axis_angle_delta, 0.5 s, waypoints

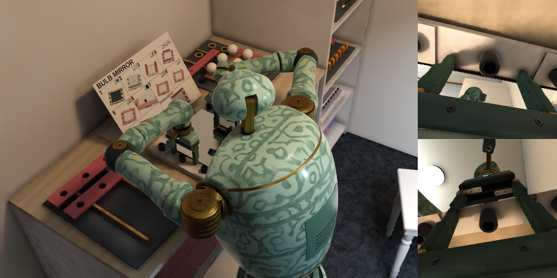R 469 -321 815, 0 1 -100, 100 1 0, 90. L 464 -63 815, 1 0 -100, 100 1 1, 90. Base. Camera -413 806 2029, 48 -55 -68, -78 -62 -5

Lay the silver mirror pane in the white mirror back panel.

right position: -0.1 0.4 -0.1; rotation: 0.96 0.19 0.18 1.3; gripper: 9.0
left position: -0.2 -0.4 0.0; rotation: -0.95 -0.07 0.30 1.6; gripper: 9.0
